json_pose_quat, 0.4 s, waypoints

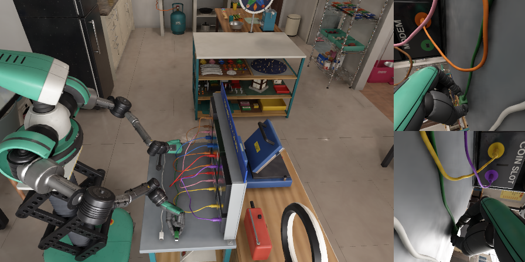R 531 -269 792, 1 -77 -64, 100 1 0, 2, tips 15 35 124, 15 61 125, 6 44 70, -10 40 62, -21 39 56. L 529 253 793, 0 77 -64, -100 0 0, 3, tips 15 -34 124, 16 -61 126, 6 -44 70, -10 -40 62, -21 -39 56. Base. Camera 566 -889 1840, 5 78 -62, 100 -6 2
{"right": {"position": [0.531, -0.269, 0.792], "rotation": [0.302, 0.637, 0.644, -0.296], "gripper": 0.002, "thumb": [0.015, 0.035, 0.124], "index": [0.015, 0.061, 0.125], "middle": [0.006, 0.044, 0.070], "ring": [-0.010, 0.040, 0.062], "little": [-0.021, 0.039, 0.056]}, "left": {"position": [0.529, 0.253, 0.793], "rotation": [0.302, -0.639, 0.641, 0.299], "gripper": 0.003, "thumb": [0.015, -0.034, 0.124], "index": [0.016, -0.061, 0.126], "middle": [0.006, -0.044, 0.070], "ring": [-0.010, -0.040, 0.062], "little": [-0.021, -0.039, 0.056]}, "base": [0.000, 0.000, 0.000]}

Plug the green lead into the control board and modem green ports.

{"right": {"position": [0.495, -0.264, 0.822], "rotation": [0.299, 0.636, 0.647, -0.298], "gripper": 0.000, "thumb": [0.017, 0.053, 0.118], "index": [0.019, 0.041, 0.118], "middle": [0.006, 0.044, 0.066], "ring": [-0.010, 0.040, 0.058], "little": [-0.021, 0.039, 0.053]}, "left": {"position": [0.508, 0.253, 0.814], "rotation": [0.314, -0.609, 0.670, 0.285], "gripper": 0.000, "thumb": [0.017, -0.055, 0.116], "index": [0.020, -0.036, 0.117], "middle": [0.006, -0.044, 0.066], "ring": [-0.010, -0.041, 0.058], "little": [-0.021, -0.039, 0.053]}}
